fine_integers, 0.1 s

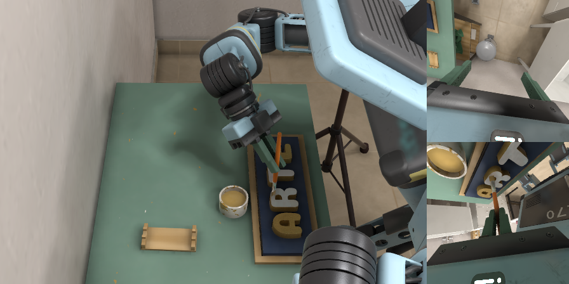R 365 -7 132, -51 51 -69, -71 -70 1, 9. L 395 478 330, 0 0 -100, 0 100 0, 110. Base. Camera 525 749 1016, -3 -68 -73, -100 2 2
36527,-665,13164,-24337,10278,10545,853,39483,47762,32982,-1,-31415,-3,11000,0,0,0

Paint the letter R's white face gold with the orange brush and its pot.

36673,-535,13065,-24313,10258,10475,0,39486,47749,32988,-1,-31415,-2,11000,-16,22,-1
